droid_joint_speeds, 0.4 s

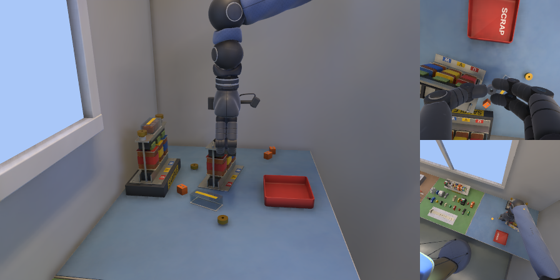R joints 89 64 -108 99 -71 -4 26, 702 -522 983, 1 0 -100, -14 99 0, 5, tips 0 -16 158, 15 13 160, -15 12 160. Torso joints 893. Base. Camera 562 317 1322, 20 -92 -34, -98 -21 -1

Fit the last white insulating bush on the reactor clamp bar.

[0.10, -0.07, -0.02, -0.29, -0.06, 0.13, -0.26, 1.00, 0.000, 0.000, 0.000, 0.000, 0.000, 0.000, 0.000, 0.000, 0.000, 0.007, 0.000, 0.000, 0.000]
